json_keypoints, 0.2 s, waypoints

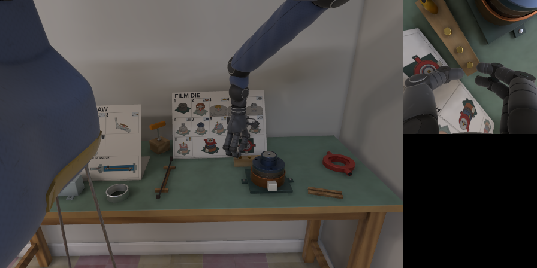R 759 -417 871, 0 -1 -100, -89 46 0, 23, tips 0 -24 159, 15 22 160, -15 22 160. Base. Camera -254 -434 1410, 90 15 -41, 15 -99 -4
{"arm": {"points": [759.5, -416.2, 991.0, 778.2, -427.2, 871.0, 739.7, -407.0, 871.0], "thumb": [0.0, -23.9, 158.6], "index": [15.2, 22.2, 159.9], "middle": [-15.2, 22.0, 159.9]}, "base": [0.0, 0.0, 0.000]}

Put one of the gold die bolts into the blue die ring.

{"arm": {"points": [759.8, -416.4, 986.4, 778.7, -427.3, 866.4, 740.0, -407.0, 866.4], "thumb": [0.0, -24.1, 158.6], "index": [15.2, 22.1, 160.0], "middle": [-15.2, 22.3, 160.0]}}
